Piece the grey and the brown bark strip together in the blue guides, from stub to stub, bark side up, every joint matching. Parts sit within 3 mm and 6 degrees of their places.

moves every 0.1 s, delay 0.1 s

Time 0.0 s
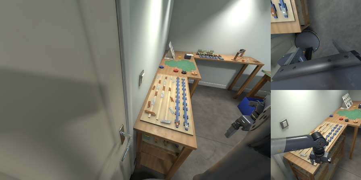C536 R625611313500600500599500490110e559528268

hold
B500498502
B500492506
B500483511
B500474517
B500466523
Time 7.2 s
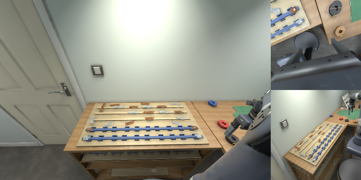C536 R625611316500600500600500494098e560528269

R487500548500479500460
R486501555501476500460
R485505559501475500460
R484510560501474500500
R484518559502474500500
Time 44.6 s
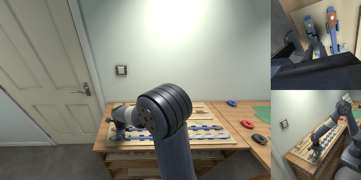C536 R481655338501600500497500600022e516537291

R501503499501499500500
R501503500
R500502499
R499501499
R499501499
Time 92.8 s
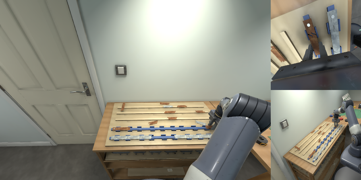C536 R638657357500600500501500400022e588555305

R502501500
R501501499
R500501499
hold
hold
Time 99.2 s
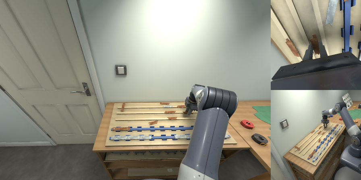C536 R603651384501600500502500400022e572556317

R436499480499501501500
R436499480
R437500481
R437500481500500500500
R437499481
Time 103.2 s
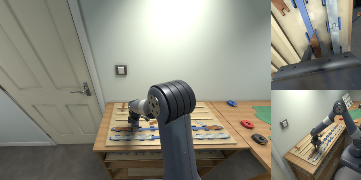C536 R501658354500600500501500400032e524539301

hold
hold
R501495499
R501490500
R499486502500498500500
R497485506500494500500
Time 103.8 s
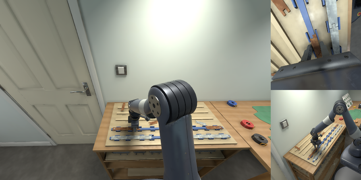C536 R501657354500600500501500400030e524539300

R492487516500487500500
R487491528500478500500
R480496543500467500500
R475499553500459500500
R471500559501454500500
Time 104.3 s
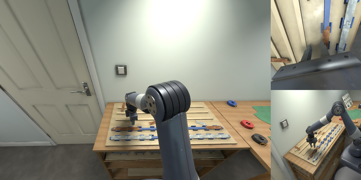C536 R495651367500600500534500406030e521543305

R471500561501452501500
R472499559500453501500
R475499554500457500500
R479499543501466500500
R485499532501475501500
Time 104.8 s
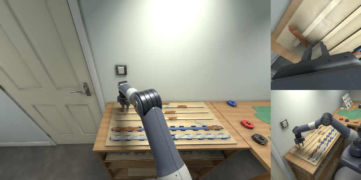C536 R480651398501600499593499463030e512566326

R491498520501484501500
R496499510501492501500
R498499503501496500500
R500499500
hold
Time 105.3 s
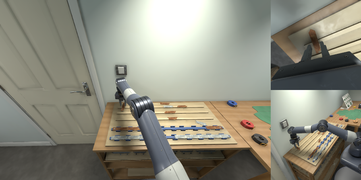C536 R475651408501600500599499490030e509580332

hold
R501502500
R500506501
R500509500
R501509499
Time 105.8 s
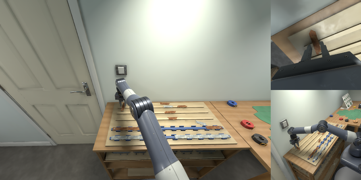C536 R474653409501600500599499490030e508581333

R501507499
R501506500
hold
R501501499
R501500498500500500485
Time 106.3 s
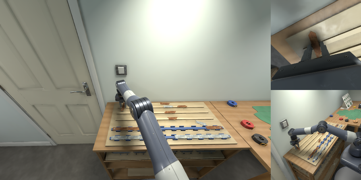C536 R474657409501600500599499490030e508583333

hold
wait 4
R501499499500500500504
R501498499
R501495499
R501491499
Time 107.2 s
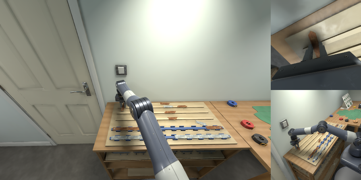C536 R475657409501600500599499490022e508583333

R502488497501502501500
R505487494501505501500
R513488486500511500500
R521492477500518500500
R531494465500526500500
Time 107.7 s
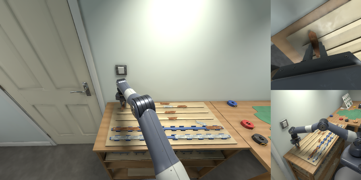C536 R477652406500600500598500482022e510575330

R538497456500533500500
R543499451499537500500
R545500448499538500500
R545500448499538500500
R544500449499538500500
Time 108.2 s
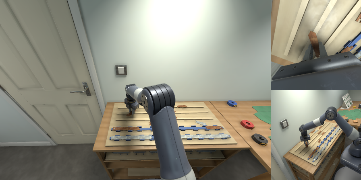C536 R497651383500600501570501429022e522550315

R543502451499537500500
R539503455499534499500
R532504463499528499500
R524504473500520500500
R514504484500512500500
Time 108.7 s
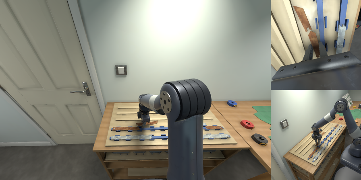C536 R518652359500600500514500401022e532537299

R508503491499506500500
R503501496499503500500
R501500498500501500500
hold
hold
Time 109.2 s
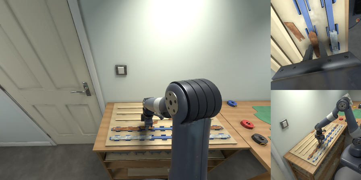C536 R522654354500600500501500400022e534536297

R501502500
R500505500
R500506500
R500504500
R501503499
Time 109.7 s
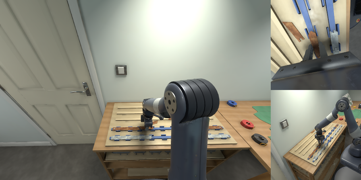C536 R521656355500600500501500400022e534536298

R501503499
R499502499
R498501499
R499501499
hold
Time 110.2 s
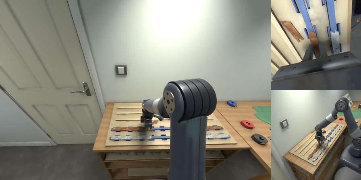C536 R521657354500600500501500400022e533537299

R501501500
hold
hold
R501501500500500500510
R501501500500500500508
hold
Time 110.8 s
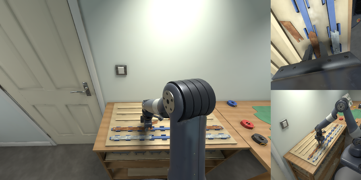C536 R521658355500600500501500400029e533537300

hold
R500499499
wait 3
R501495499
R501491500
R503488501
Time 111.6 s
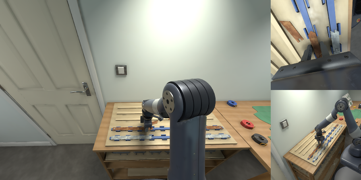C536 R521657354500600500501500400030e533537299

R508487502
R518488506
R530492511
R545496517
R556499522
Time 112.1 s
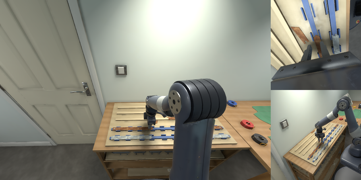C536 R528651358500600500501500400030e537535297

R561500524
R563500524
R561499523501499499500
R556500521
R545500518
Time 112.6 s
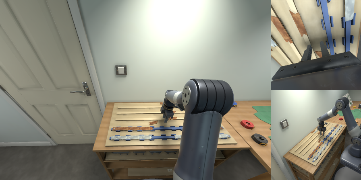C536 R557651369499600499502499400030e550540305

R533500513
R520499507
R511499503
R504500501
hold
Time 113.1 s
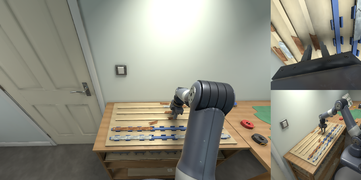C536 R576651376500600500502500400030e557545310

hold
R500499499
hold
hold
hold
R499499499
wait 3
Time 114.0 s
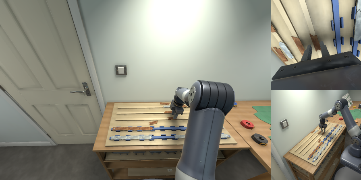C536 R576651377500600500502500400030e557545310

R499503499
R499508499
R499511499
R499511499
R500510499
R500508499
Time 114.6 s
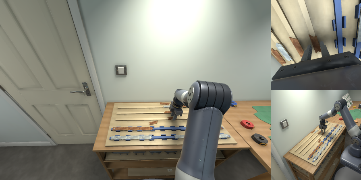C536 R575655377500600500502500400030e558546312

R500504499
R500501499500501500500
hold
R500500499500500500485
hold
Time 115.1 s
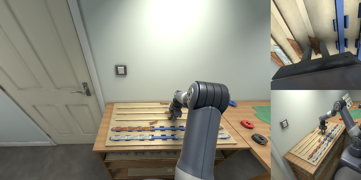C536 R575658377500600500501500400030e558547313

hold
hold
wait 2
R500499500500500500504
hold
hold
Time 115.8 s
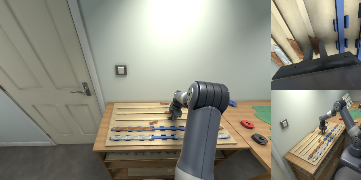C536 R575658377500600500502500400022e558547313

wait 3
R501495499
R500491498
R498487497
R494487496
R486489491
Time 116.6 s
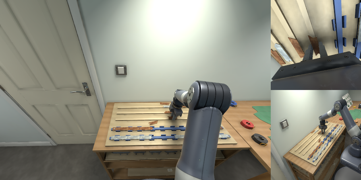C536 R575655376500600500502500400022e557546312

R477492484
R465496476
R456499470
R453501468
R456503470
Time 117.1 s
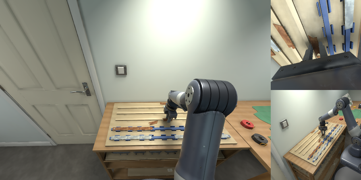C536 R560652367501600500502500400022e550539303

R464505476
R474505482
R484504489
R491503493
hold
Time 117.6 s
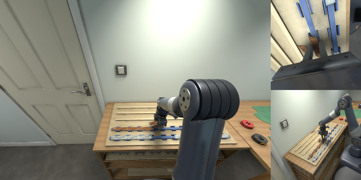C536 R543654355501600500502500400022e543535297

hold
hold
hold
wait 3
R500503500500499500500
R500506500
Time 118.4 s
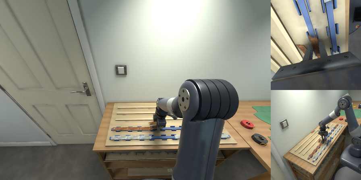C536 R542655355500600500502500400022e542535297

R500506500
R500504499
R500503499
R500502499
R499501499
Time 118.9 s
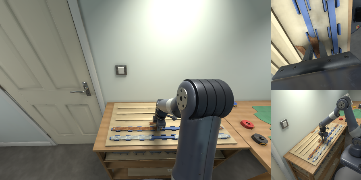C536 R542658355500600500503500400022e542536299

R498501499
R498501500
R500502500500500500510
R501501499500500500508
R501501499
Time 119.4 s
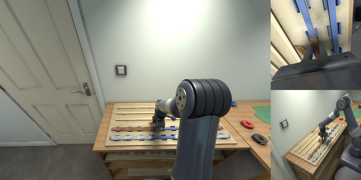C536 R541658355500600500503500400028e542537300

hold
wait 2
R500495499
R501490500
R503486501
R506485504
